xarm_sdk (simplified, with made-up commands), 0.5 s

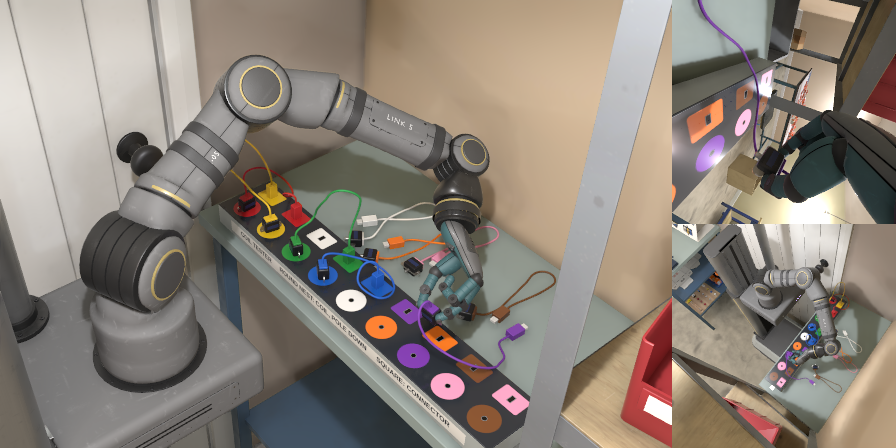R 378 -203 979, -84 -4 -54, 4 -100 2, 12, tips 13 22 104, 13 56 105, 5 37 56. Base. Camera -251 -778 1838, 48 59 -65, 78 -62 1
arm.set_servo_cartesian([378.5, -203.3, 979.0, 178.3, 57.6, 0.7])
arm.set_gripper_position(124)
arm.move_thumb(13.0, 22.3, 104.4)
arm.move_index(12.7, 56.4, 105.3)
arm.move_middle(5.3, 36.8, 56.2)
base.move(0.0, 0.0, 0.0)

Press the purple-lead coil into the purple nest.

arm.set_servo_cartesian([356.9, -200.4, 941.1, 180.3, 64.9, 0.2])
arm.set_gripper_position(0)
arm.move_thumb(13.1, 27.1, 103.5)
arm.move_index(13.4, 52.0, 104.4)
arm.move_middle(5.3, 36.8, 55.9)
base.move(0.0, -0.2, 0.0)
